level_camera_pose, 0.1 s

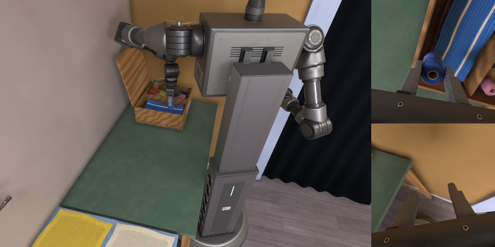R 452 781 1185, -24 72 66, 93 -2 36, 50. L -43 791 1103, 0 100 0, 10 0 100, 36. Base. Camera 969, 4 65 76, 100 -6 0
R613695546476572566593498536050 L489698526500600500510500600036 B500500500

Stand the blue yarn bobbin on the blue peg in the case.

L490697539500600500512500599026
